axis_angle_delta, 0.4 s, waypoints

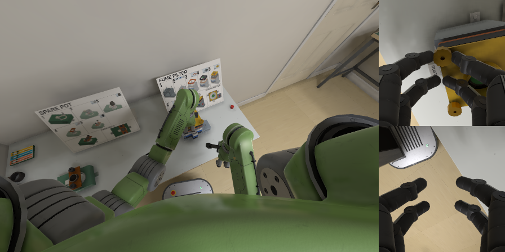R 237 -194 184, 0 0 -100, 95 -32 0, 37, tips 18 -27 146, 18 26 147, -18 26 146, -18 -26 146. L 431 -61 159, 0 0 -100, 100 2 0, 20, tips 18 18 146, 18 -17 147, -18 -9 144, -18 9 144. Base. Camera 93 -12 859, 44 -7 -89, -17 -99 0

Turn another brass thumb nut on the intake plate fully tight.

right position: 0.0 0.0 0.0; rotation: -0.41 0.91 -0.08 0.4; gripper: 3.7; thumb: 0.0 -0.1 0.1; index: 0.0 0.0 0.0; middle: 0.0 -0.1 0.0; ring: 0.0 0.1 0.0
left position: -0.3 0.0 0.0; rotation: 0.01 0.01 -1.00 10.5; gripper: 0.2; thumb: 0.0 -3.8 -2.3; index: 0.0 4.9 -3.7; middle: 0.0 4.2 -3.4; ring: 0.0 -4.1 -3.3
base: 0.0 0.0 0.0
